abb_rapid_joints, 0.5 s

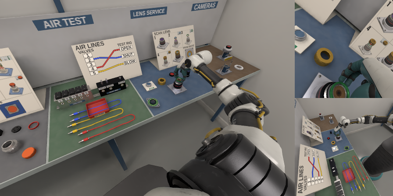R joints 12 66 82 65 -60 1, 464 -619 972, 0 0 -100, 99 -15 0, 42, tips 15 17 124, 24 74 125, 6 74 126, -10 40 66, -21 39 59. Torso joints 375. Base. Head -36 46. Camera 66 -54 1477, 55 -41 -73, -59 -81 1
MoveAbsJ [12.1,66.4,81.7,64.6,-60.3,1.0], vmax, fine, tool0;
g_MoveTo 41.7;
Set_thumb [15.3,17.0,124.4];
Set_index [24.2,73.6,125.1];
Set_middle [6.3,73.8,125.6];
Set_ring [-10.0,40.2,66.4];
Set_little [-21.4,38.7,59.2];
Set_torso [375.2];
Set_base [0.0,0.0,0.0];
Set_head [-35.9,45.9];

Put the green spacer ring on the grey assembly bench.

g_MoveTo 24.5;
Set_thumb [15.4,29.7,122.2];
Set_index [23.0,68.9,124.1];
Set_middle [6.3,68.2,124.0];
Set_ring [-10.0,40.2,63.8];
Set_little [-20.4,39.3,56.1];
